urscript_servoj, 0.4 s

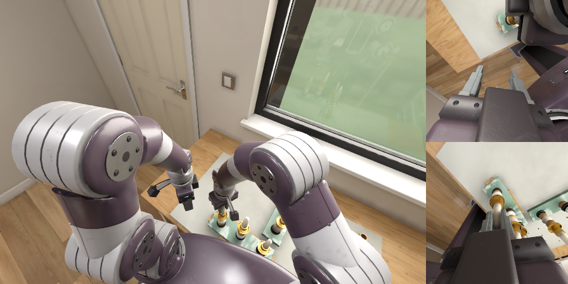R joints -50 27 16 112 0 25 1, 288 78 226, 0 0 -100, 74 -67 0, 18. L joints 4 -10 17 145 0 28 -58, 243 201 310, -1 0 -100, -81 -59 1, 60. Torso joints 806. Base. Camera 16 26 901, 64 22 -74, 32 -95 0
servoj([-0.8645, 0.4756, 0.2857, 1.9521, 0.0015, 0.4340, 0.0248]) # right
rq_move(206) # right
servoj([0.0611, -0.1682, 0.2995, 2.5333, 0.0007, 0.4830, -1.0058]) # left
rq_move(93) # left
set_torso([0.806])
set_base([0.000, 0.000, 0.0000])

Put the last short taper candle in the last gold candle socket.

servoj([-0.8658, 0.5102, 0.3070, 1.9400, 0.0014, 0.3887, 0.0174]) # right
rq_move(251) # right
servoj([0.0626, -0.1673, 0.3006, 2.5333, 0.0010, 0.4812, -1.0076]) # left
